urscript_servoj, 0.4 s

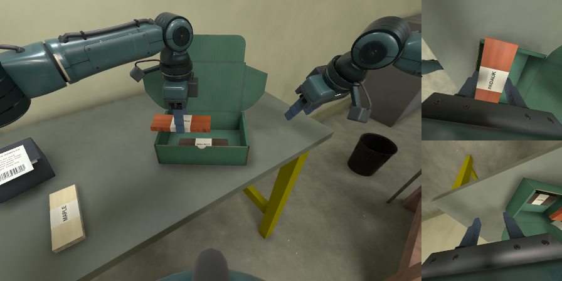R joints 103 56 -95 104 87 -68 26, 535 -219 153, 41 21 -89, -42 91 1, 50. L joints 96 17 -90 71 95 -95 -38, 540 75 122, -2 1 -100, 100 -3 -2, 55. Torso joints 361. Base. Head 0 42. Camera 113 0 436, 74 0 -67, 0 -100 0
servoj([1.7911, 0.9718, -1.6590, 1.8232, 1.5244, -1.1883, 0.4505]) # right
rq_move(140) # right
servoj([1.6755, 0.3052, -1.5653, 1.2398, 1.6611, -1.6545, -0.6629]) # left
rq_move(127) # left
set_torso([0.361])
set_base([0.000, 0.000, 0.0000])
set_head([0.0014, 0.7309])

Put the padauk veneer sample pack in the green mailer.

servoj([1.6379, 0.1040, -1.5668, 0.9805, 1.6206, -1.6272, -0.7220]) # left
rq_move(140) # left
set_base([0.000, 0.000, -0.0002])
